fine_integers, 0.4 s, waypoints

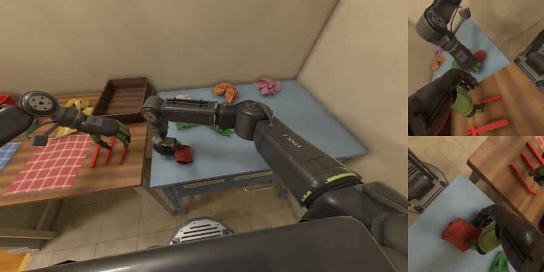R 437 69 858, 4 -58 -82, -7 81 -58, 44, tips 15 16 124, 20 77 125, 4 74 125, -13 76 122, -28 77 110. L 436 273 933, -1 0 -100, -9 100 0, 44, tips 15 -17 124, 21 -76 126, 4 -76 125, -13 -77 122, -28 -79 109. Base. Head -8 52. Camera 98 -8 1373, 61 -9 -79, -14 -99 0
43688,6934,85764,-1185,29735,-9452,4425,1491,1632,12384,2044,7712,12513,441,7400,12450,-1290,7608,12189,-2793,7687,10951,43624,27329,93314,1405,-31277,-70,4402,1508,-1708,12435,2091,-7618,12563,416,-7602,12496,-1288,-7650,12176,-2778,-7877,10903,0,0,0,-1405,9090

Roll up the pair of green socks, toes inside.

43607,8040,85946,-1143,30899,-5330,4433,1491,1732,12484,2116,7597,12532,438,7714,12475,-1286,7590,12153,-2719,7900,10964,43622,27346,93298,1411,-31276,-88,4432,1453,-1703,12422,2094,-7609,12565,430,-7561,12501,-1292,-7656,12172,-2773,-7877,10905,-11,18,0,-1406,9093
